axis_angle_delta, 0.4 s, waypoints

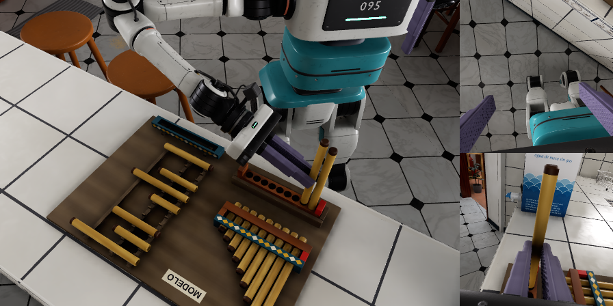R 480 -212 1043, 62 71 -35, 76 -65 0, 14. L 289 97 1200, 0 0 -100, 0 -100 0, 128. Base. Camera 894 -470 1668, -62 14 -77, 17 98 4

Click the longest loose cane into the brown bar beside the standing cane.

right position: 0.0 0.0 -1.9; rotation: 0.67 0.72 -0.19 0.1; gripper: 0.0
left position: 0.0 0.0 0.0
base: 0.0 0.0 0.0
